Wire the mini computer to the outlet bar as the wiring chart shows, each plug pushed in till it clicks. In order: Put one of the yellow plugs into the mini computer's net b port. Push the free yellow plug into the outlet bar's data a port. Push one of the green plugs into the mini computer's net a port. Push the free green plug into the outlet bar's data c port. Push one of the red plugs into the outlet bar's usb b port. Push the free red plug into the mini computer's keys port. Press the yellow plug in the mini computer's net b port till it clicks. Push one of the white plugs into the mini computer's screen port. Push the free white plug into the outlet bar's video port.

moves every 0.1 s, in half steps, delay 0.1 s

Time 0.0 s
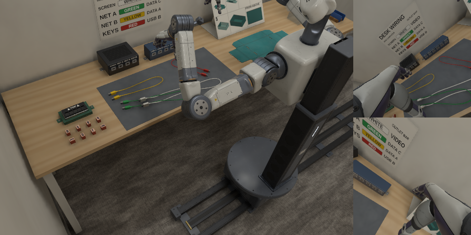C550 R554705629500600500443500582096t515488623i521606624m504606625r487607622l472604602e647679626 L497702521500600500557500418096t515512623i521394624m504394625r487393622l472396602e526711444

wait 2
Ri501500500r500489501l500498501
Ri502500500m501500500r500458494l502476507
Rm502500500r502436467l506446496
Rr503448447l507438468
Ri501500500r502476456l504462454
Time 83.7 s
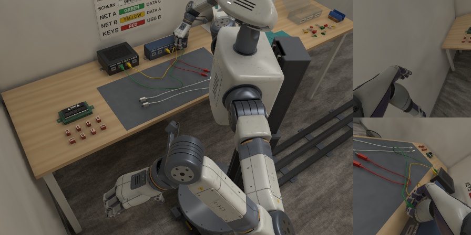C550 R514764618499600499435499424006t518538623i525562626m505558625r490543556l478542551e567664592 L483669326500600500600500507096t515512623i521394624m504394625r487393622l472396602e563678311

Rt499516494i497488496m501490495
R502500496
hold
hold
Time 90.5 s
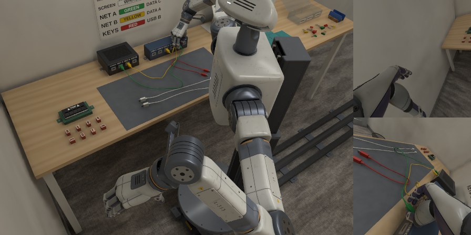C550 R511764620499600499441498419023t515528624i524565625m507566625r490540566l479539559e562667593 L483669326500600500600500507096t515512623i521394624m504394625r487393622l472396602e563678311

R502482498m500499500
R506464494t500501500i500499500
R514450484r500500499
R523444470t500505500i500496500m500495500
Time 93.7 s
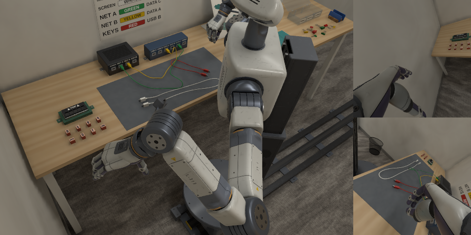C550 R560742607499600499429498429005t515537625i524557625m507557625r490540566l479539560e621648580 L472669347500600500600500491096t515512623i521394624m504394625r487393622l472396602e549678320

R500490500e500490500 L500490500e500490500
R500472500e500472500 L500474500e500472500
R500458500e500458500 L500458500e500458500
R500452500e500454500 L500452500e500452500
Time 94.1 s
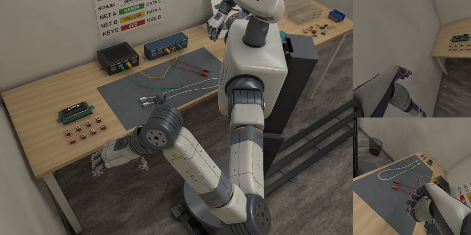C550 R560736607499600499429499429005t515537625i524557625m507557625r490540566l479539560e621643580 L472664347500600500600500491096t515512623i521394624m504394625r487393622l472396602e549673320

R500454500e500454500 L500454500e500454500
R500466500e500464502 L500466500e500466500
R500484500e498482502 L500484500
hold
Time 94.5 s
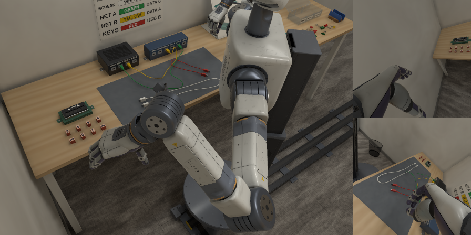C550 R560729607499600499429498429005t515537625i524557625m507557625r490540566l479539560e621635581 L472656347500600500600500491096t515512623i521394624m504394625r487393622l472396602e549665320

hold
hold
hold
R500504500502498500500t500497500i500503500m500503500
R500510500502492498500
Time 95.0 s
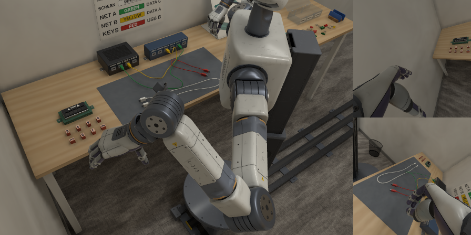C550 R560729607499600499429499429005t515537625i524557625m507557625r490540566l479539560e621635581 L472656347500600500600500491096t515512623i521394624m504394625r487393622l472396602e549666320

R498518498502474498500
R498524496502458498500
R496528496500446500500
R496528492500438500500e459524533
